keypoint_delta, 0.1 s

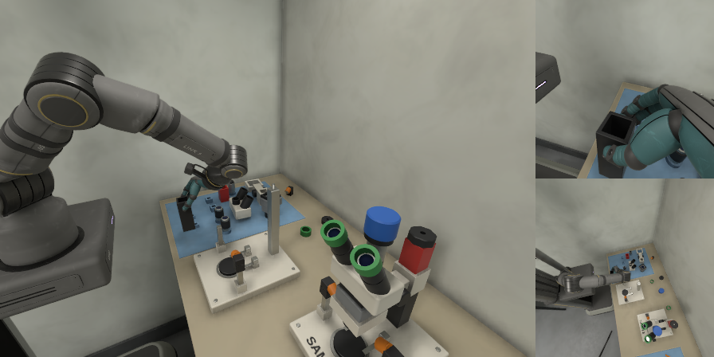R -232 365 599, -56 80 -22, -34 2 94, 28, tips 12 19 104, 18 60 105, 3 60 105. Base. Camera 1284, 0 44 90, 100 1 0

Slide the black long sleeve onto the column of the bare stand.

R516458484495507535515508509t502520495i499486496m500492498 B500500500
